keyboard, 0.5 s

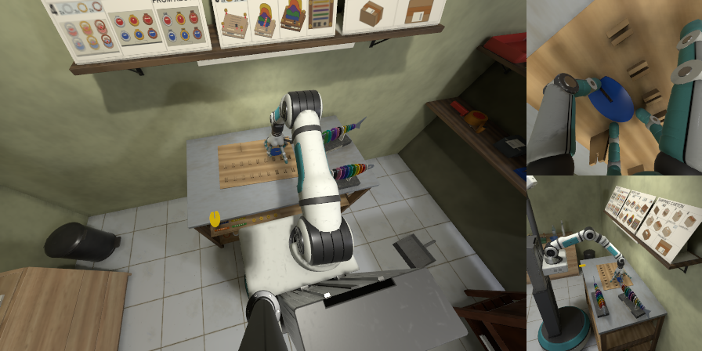R 75 876 704, 0 100 -3, -97 -1 -25, 74, tips 0 -45 147, 113 -36 129, 26 37 146, -27 36 146, -113 -37 129. Base. Head -14 59. Camera 897, 0 86 51, 100 0 0

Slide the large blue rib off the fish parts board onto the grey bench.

> a52 r1 s11 e3 x1
